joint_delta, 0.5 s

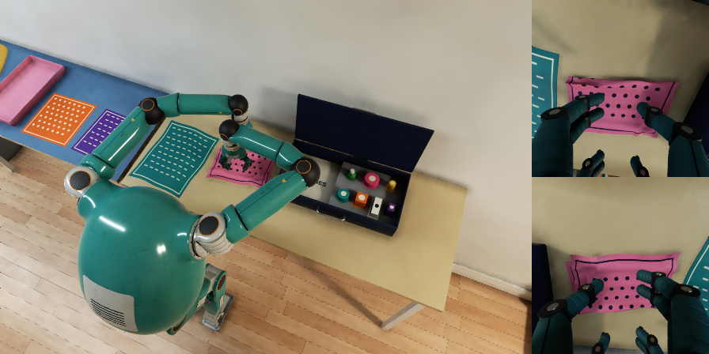R joints 115 67 -76 122 -81 85 161, 422 -128 96, 1 2 -100, -17 98 2, 45, tips 0 -32 145, 12 30 146, -12 30 147. L joints 126 19 -82 61 -79 88 -11, 529 -110 96, 0 1 -100, 16 -99 -1, 44, tips 0 31 145, 12 -30 147, -12 -30 146. Torso joints 384. Base. Camera -221 -570 1329, 45 22 -87, 38 -93 -4

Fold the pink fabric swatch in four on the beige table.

R453475447507420442532499t500500500i500500500m500500500 L455487463509476444496501t500500500i500500500m500500500 B500500500
